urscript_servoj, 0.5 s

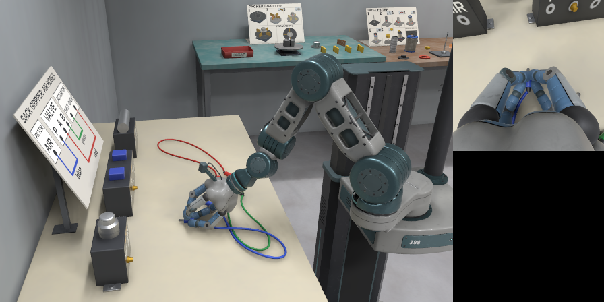R joints 54 80 34 128 -28 -25 100, -58 -567 25, -14 -75 -64, -61 58 -54, 5, tips 0 -6 156, 10 0 158, 0 18 156, -19 0 156. Torso joints 590. Base. Camera 970 -612 747, -88 13 -45, 15 99 0
servoj([0.9342, 1.4048, 0.6001, 2.2372, -0.4840, -0.4324, 1.7367])
rq_move(247)
set_thumb([0.000, -0.006, 0.156])
set_index([0.010, 0.000, 0.158])
set_middle([0.000, 0.018, 0.156])
set_ring([-0.019, 0.000, 0.156])
set_torso([0.590])
set_base([0.000, 0.000, 0.0000])

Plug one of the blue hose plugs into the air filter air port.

servoj([0.9282, 1.4055, 0.5027, 2.2542, -0.4652, -0.3638, 1.7811])
rq_move(255)
set_thumb([0.000, 0.012, 0.144])
set_index([-0.020, 0.000, 0.136])
set_middle([0.000, -0.007, 0.140])
set_ring([0.007, 0.000, 0.140])
set_base([0.000, 0.000, -0.0002])
